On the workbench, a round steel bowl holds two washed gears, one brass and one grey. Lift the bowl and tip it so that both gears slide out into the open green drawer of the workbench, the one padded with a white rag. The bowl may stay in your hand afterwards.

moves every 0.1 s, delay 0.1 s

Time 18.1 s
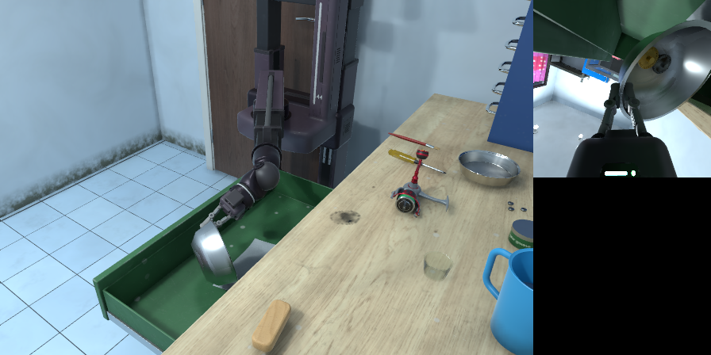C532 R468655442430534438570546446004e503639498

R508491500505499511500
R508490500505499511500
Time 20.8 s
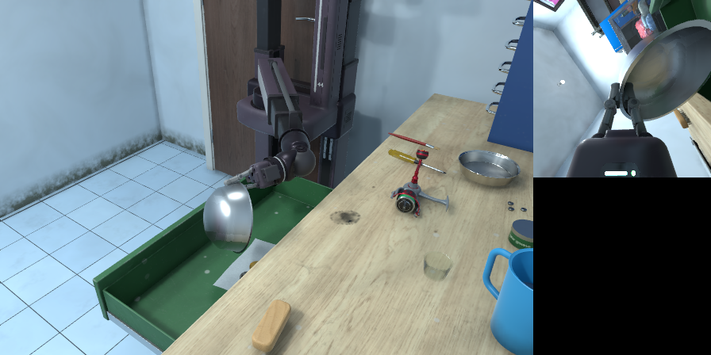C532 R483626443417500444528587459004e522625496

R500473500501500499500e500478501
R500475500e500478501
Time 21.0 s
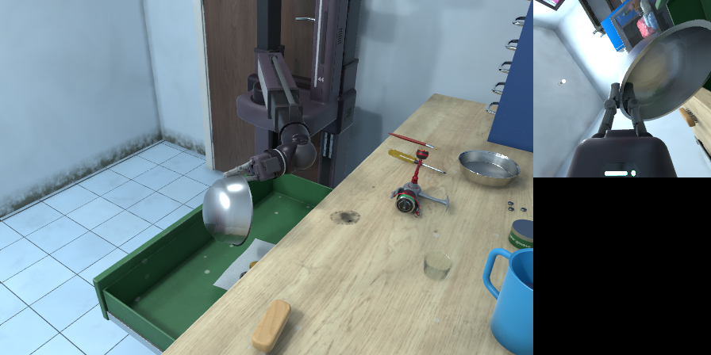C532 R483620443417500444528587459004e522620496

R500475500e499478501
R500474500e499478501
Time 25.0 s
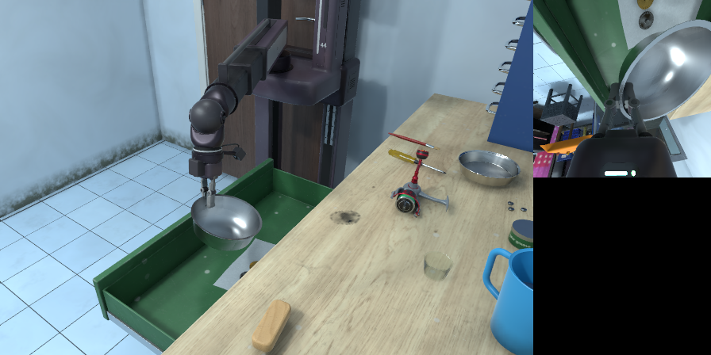C532 R469638444500597475573483434004e475591481

R499498502501504487500
R500497501500503490500
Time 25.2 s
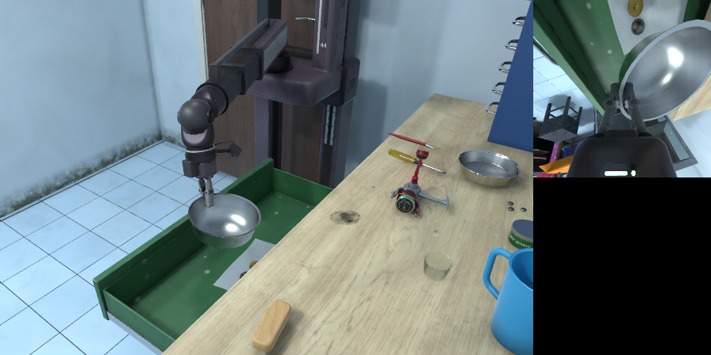C532 R469638444511596476568475431004e470591480

R500497501500502493500
hold
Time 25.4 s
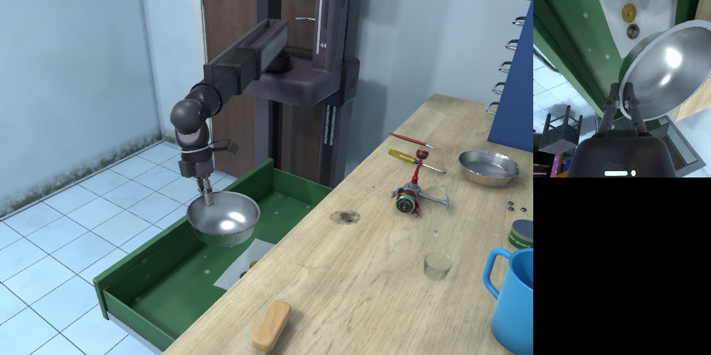C532 R469638444518595475564469429004e467591481

hold
hold
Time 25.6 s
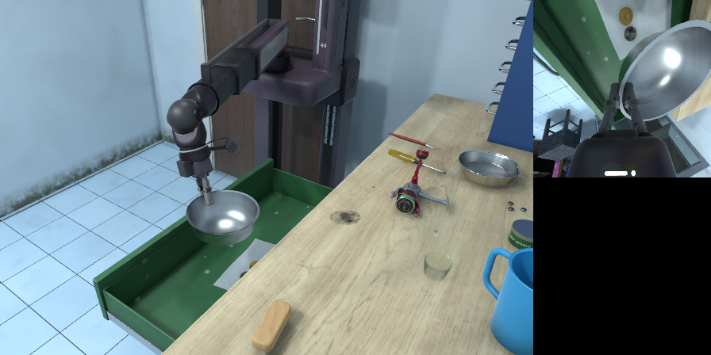C532 R469637445521595475562468429004e466591481

hold
hold
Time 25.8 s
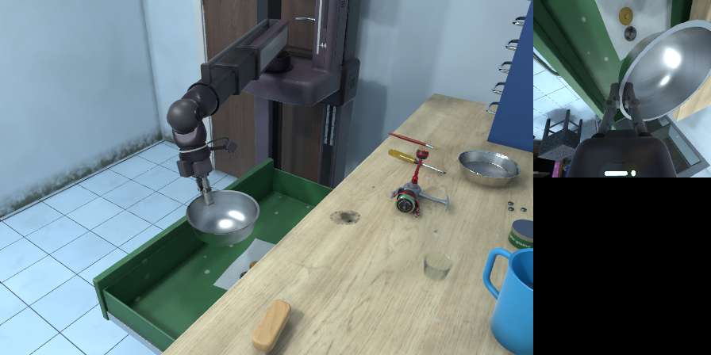C532 R469637445521595475562468429004e466591481

hold
hold
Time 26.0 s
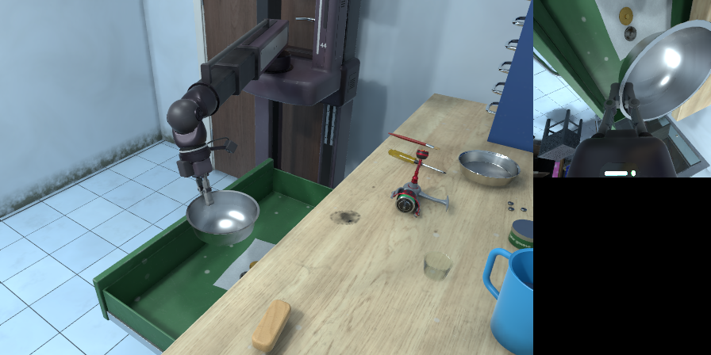C532 R469637445521595475562468429004e466591481

hold
hold
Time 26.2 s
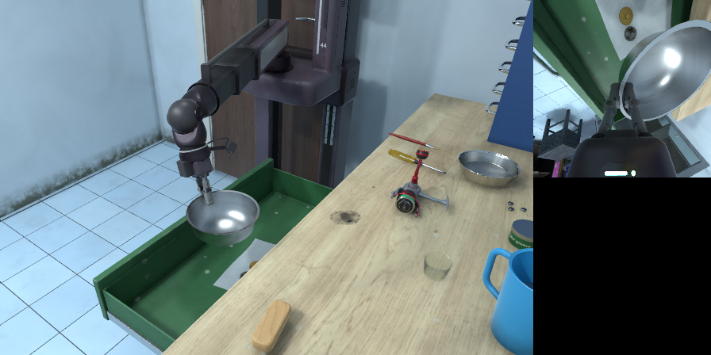C532 R469637445521595475562468429004e466591481

hold
hold
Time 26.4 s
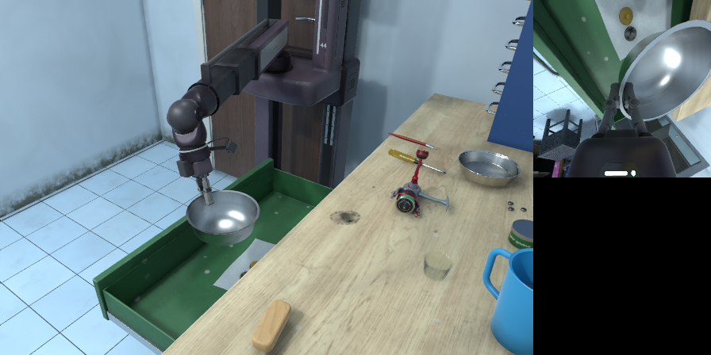C532 R469637445521595475562468429004e466591481

done
